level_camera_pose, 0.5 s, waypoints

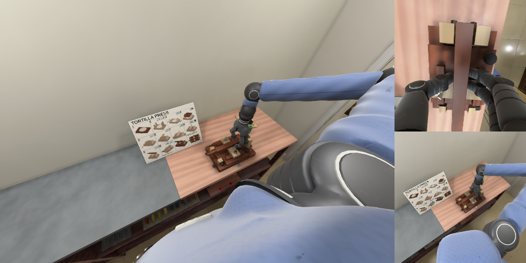R 257 704 525, -1 100 -3, 44 -2 -90, 23, tips 0 -23 176, 15 23 177, -15 23 178. Base. Head -30 49. Camera 1702, 0 75 66, 100 0 0
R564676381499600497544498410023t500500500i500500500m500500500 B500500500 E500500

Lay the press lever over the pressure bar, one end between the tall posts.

R564677381498600497544498410008t500528487i500477491m500477491
